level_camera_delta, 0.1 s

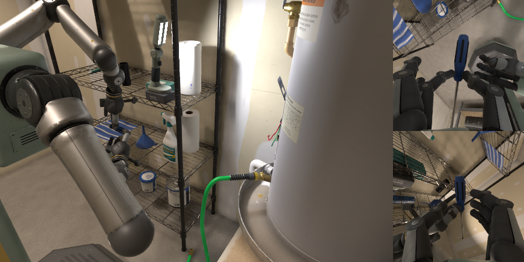R -322 536 928, -20 -9 97, -63 77 -6, 45, tips 0 -32 145, 23 31 147, 0 31 147, -23 31 146. L -356 498 973, -21 96 20, 37 27 -89, 12, tips 0 16 143, 23 -78 145, 0 -14 146, -23 -78 145. Camera 1355, 0 48 88, 100 0 0

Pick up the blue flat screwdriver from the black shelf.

R495502515499500501491t500509498i500495499m500495499r500496499 L500500500500500500488t500477489i500499500m500542470r500499500
